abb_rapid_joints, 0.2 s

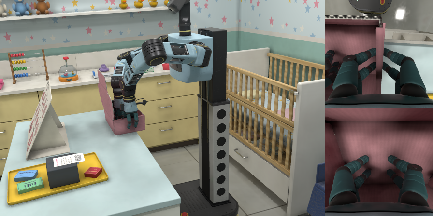R joints 70 25 -93 97 -109 81 160, 427 -49 837, 0 0 -100, -6 100 0, 39, tips 19 -29 131, 19 27 131, -19 27 131, -19 -27 131. L joints 107 25 -132 110 -86 53 171, 402 101 858, 0 1 -100, -6 100 1, 4, tips 19 10 128, 19 -10 128, -19 -10 128, -19 10 128. Torso joints 715. Base. Camera 701 1657 1481, -27 -91 -32, -95 31 -5
T_ROB_R: MoveAbsJ [70.4,25.4,-93.0,96.8,-109.3,81.0,160.0], vmax, fine, tool0;
T_ROB_R: g_MoveTo 39.3;
T_ROB_R: Set_thumb [18.8,-28.8,131.1];
T_ROB_R: Set_index [18.6,26.7,130.9];
T_ROB_R: Set_middle [-18.6,26.6,130.8];
T_ROB_R: Set_ring [-18.6,-27.0,130.9];
T_ROB_L: MoveAbsJ [106.9,24.8,-131.7,110.0,-85.8,53.3,171.2], vmax, fine, tool0;
T_ROB_L: g_MoveTo 3.6;
T_ROB_L: Set_thumb [18.6,10.2,128.0];
T_ROB_L: Set_index [18.6,-9.6,127.9];
T_ROB_L: Set_middle [-18.6,-9.9,128.0];
T_ROB_L: Set_ring [-18.6,9.8,128.4];
Set_torso [715.1];
Set_base [0.0,0.0,0.0];

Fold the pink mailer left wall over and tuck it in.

T_ROB_R: MoveAbsJ [69.6,25.5,-93.5,96.2,-110.0,79.7,159.6], vmax, fine, tool0;
T_ROB_R: g_MoveTo 36.1;
T_ROB_R: Set_thumb [17.7,-25.7,131.3];
T_ROB_R: Set_index [18.6,27.2,131.3];
T_ROB_R: Set_middle [-18.6,27.0,131.3];
T_ROB_R: Set_ring [-18.6,-27.2,130.9];
T_ROB_L: MoveAbsJ [107.1,24.9,-131.5,109.9,-85.4,53.6,170.9], vmax, fine, tool0;
T_ROB_L: g_MoveTo 0.0;
T_ROB_L: Set_thumb [18.7,-3.9,121.0];
T_ROB_L: Set_index [18.6,12.6,115.9];
T_ROB_L: Set_middle [-18.6,12.4,115.9];
T_ROB_L: Set_ring [-18.6,-15.2,113.4];
